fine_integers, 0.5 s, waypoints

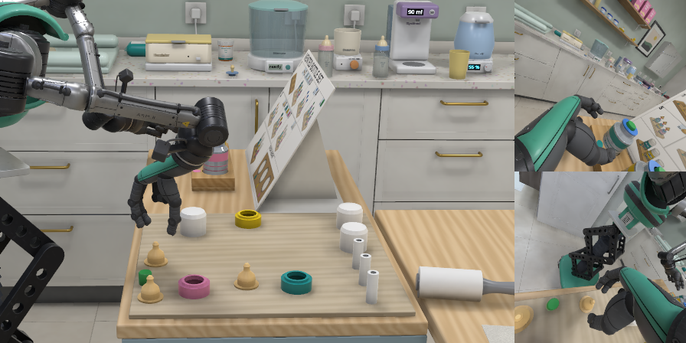R 140 -513 89, 1 1 -100, -33 95 0, 46, tips 15 16 124, 24 78 125, 6 78 125, -10 40 66, -21 40 59. L 504 -5 89, 80 -48 -36, -51 -86 -1, 66, tips 15 -6 124, 24 -87 126, 6 -87 125, -10 -40 66, -22 -39 60. Base. Camera -542 -1703 642, 57 76 -32, 80 -59 2
13954,-51310,8940,-5164,30843,71,4625,1504,1630,12436,2403,7752,12513,649,7760,12498,-964,4028,6603,-2111,3950,5942,50358,-457,8918,22869,-6372,15687,6586,1503,-631,12444,2365,-8689,12561,582,-8746,12505,-1004,-4017,6625,-2172,-3929,5972,0,0,0

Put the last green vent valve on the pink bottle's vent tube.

8805,-56613,6045,-5508,30902,-20,4628,1509,1635,12437,2405,7746,12515,649,7752,12501,-967,3996,6542,-2135,3952,5923,50361,-464,8921,22871,-6371,15690,6635,1515,-598,12444,2362,-8710,12560,581,-8766,12508,-1007,-4022,6580,-2145,-3927,5931,-9,-7,-3
